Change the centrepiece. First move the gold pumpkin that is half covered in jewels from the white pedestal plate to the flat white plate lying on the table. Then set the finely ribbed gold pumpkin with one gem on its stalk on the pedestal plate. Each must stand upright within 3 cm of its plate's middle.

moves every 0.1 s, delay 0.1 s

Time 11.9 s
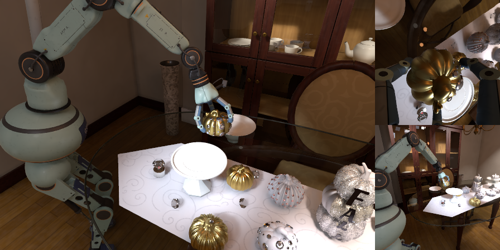C533 R530628455539590479498478403102t500439647i550527647m448529647e435525479

R523510546500490499500i463478491m539480492
R523510545501490500500
R523511545501490500500
R523512544500491500500
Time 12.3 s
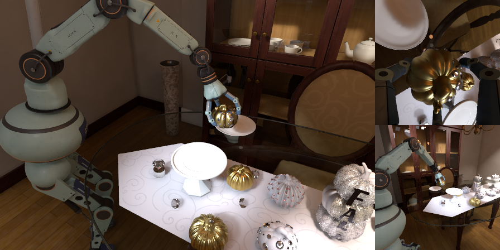C533 R541633475542590485512478403102t500439647i550527647m448529647e441533487

R523513545500491499500
R523514545500491499500
R522515543501491499500
R520517540501493500500
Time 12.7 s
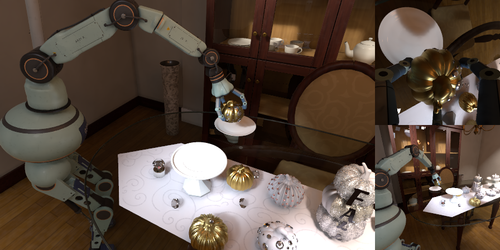C533 R551639494543590490525477406102t500439647i550527647m448529647e447545494

R518518534500495500500i463477491
R513519525500496499500
R508517515
R503510507
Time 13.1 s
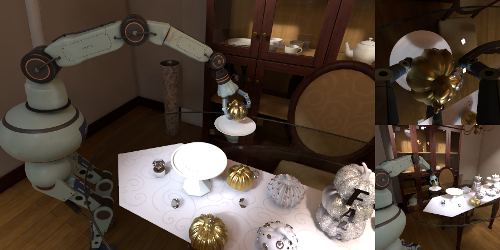C533 R558647507544590493532478408102t500439647i551527647m449529647e451558499

hold
hold
hold
hold
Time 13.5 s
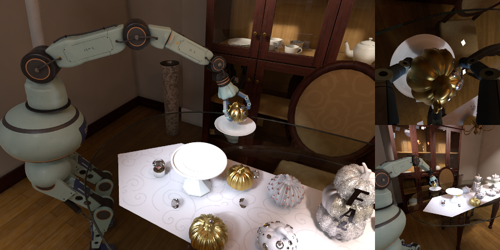C533 R558649509544589494532478408102t500439647i551527647m449529647e451559499

hold
R500508499
R500516498
R500519497
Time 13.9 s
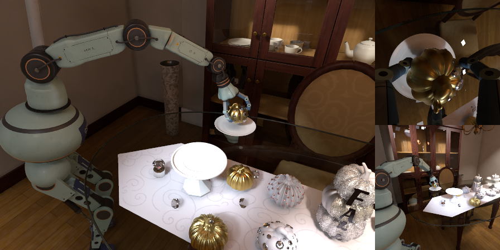C533 R558653508544589494532478408102t500439647i551527647m449529647e452561499

R501516498
R500513499
R499510500
hold
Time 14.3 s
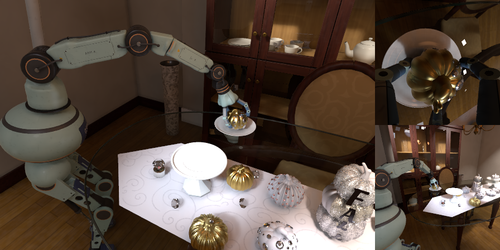C533 R559658507545589494532478408102t500439647i551527647m449529647e453565499

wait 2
Rt501520500i472482496m529484497
R500501500t500507500i490494500m510495500
R500500500t500499500i501501500m499501500
R500498500t500497500i502502500m497502500
R498493500t500495500i504502500m496502500
